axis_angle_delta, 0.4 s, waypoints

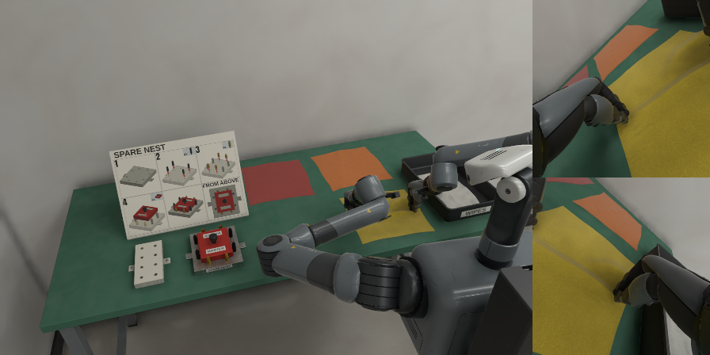R 569 -106 837, 0 0 -100, 100 3 0, 0, tips 15 41 124, 24 49 124, 6 44 71, -13 40 62. L 563 94 837, 1 0 -100, -100 -4 -1, 0, tips 16 -44 125, 24 -53 126, 6 -44 74, -13 -41 66. Base. Camera -481 495 1778, 81 -8 -58, -13 -99 -6

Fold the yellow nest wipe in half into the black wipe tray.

right position: 0.2 -0.1 0.2; rotation: -0.94 -0.34 -0.10 0.1; thumb: 0.2 1.3 -0.4; index: -0.1 -1.1 -0.5; middle: 0.0 0.0 -0.4; ring: 0.0 0.1 -0.4
left position: 0.2 0.1 0.1; rotation: 0.45 0.89 -0.01 0.3; thumb: 0.2 -1.4 -0.5; index: -0.1 1.5 -0.5; middle: 0.0 0.0 -0.4; ring: 0.0 0.0 -0.5
